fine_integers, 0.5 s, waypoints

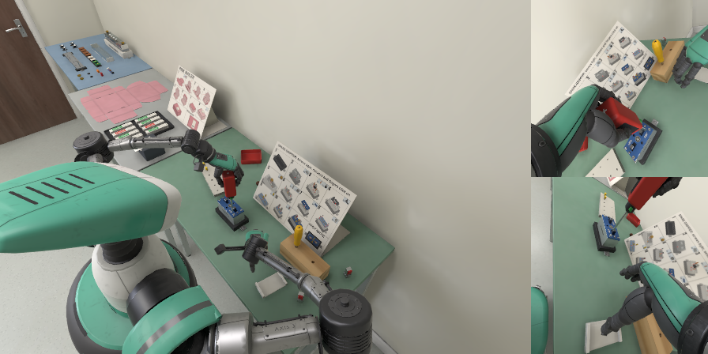R 336 11 133, 1 0 -100, 62 78 1, 96, tips 15 -12 123, 21 106 124, 4 106 125, -13 107 122, -28 104 102. L 405 230 266, 0 -1 -100, -87 49 0, 36, tips 17 -21 124, 21 -71 126, 5 -71 125, -12 -60 121, -28 -66 109. Base. Camera 26 -442 1036, 45 55 -70, 77 -64 -1
33623,1085,13294,10376,29576,59,9600,1504,-1209,12305,2109,10568,12423,397,10636,12531,-1253,10675,12160,-2815,10442,10219,40538,22954,26593,15852,-27001,137,3551,1667,-2057,12446,2136,-7141,12562,511,-7075,12530,-1217,-6025,12056,-2758,-6634,10938,0,0,0

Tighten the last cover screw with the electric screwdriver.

33614,1035,13290,10375,29575,63,9600,1492,-1201,12307,2112,10562,12425,393,10631,12533,-1256,10666,12164,-2816,10434,10224,40584,22809,25987,15588,-27055,239,2045,2094,-6148,10829,2017,-4539,11665,565,-5799,12097,-1242,-6182,12007,-2750,-6620,10936,-1,4,9
